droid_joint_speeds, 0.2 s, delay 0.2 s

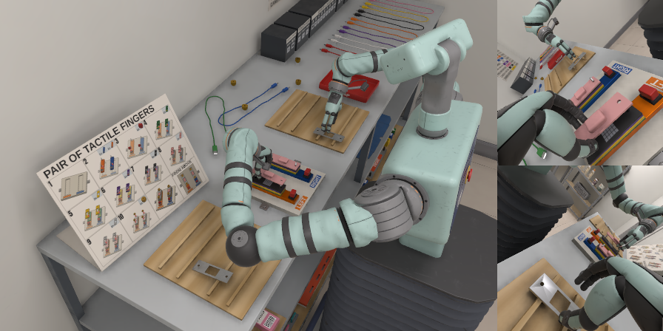R joints 29 88 -27 119 139 -72 -42, 373 -278 908, 0 3 -100, 0 100 3, 42, tips 13 12 104, 18 67 105, 4 67 105. L joints 63 45 -44 105 115 -86 -2, 454 53 925, -3 -1 -100, 0 100 -1, 25, tips 12 -20 104, 18 -58 105, 3 -58 105. Torso joints 216. Base. Camera 15 927 1847, 36 -64 -68, -87 -50 1

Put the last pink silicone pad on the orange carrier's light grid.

[0.00, 0.00, 0.00, 0.00, 0.00, 0.00, 0.00, 0.47, 0.000, 0.000, 0.000, 0.000, 0.000, 0.000, 0.000, 0.000, 0.000, 0.00, 0.00, 0.00, 0.00, 0.00, 0.00, 0.00, 0.87, 0.000, 0.000, 0.000, 0.000, 0.000, 0.000, 0.000, 0.000, 0.000, 0.000, 0.000, 0.000, 0.00]
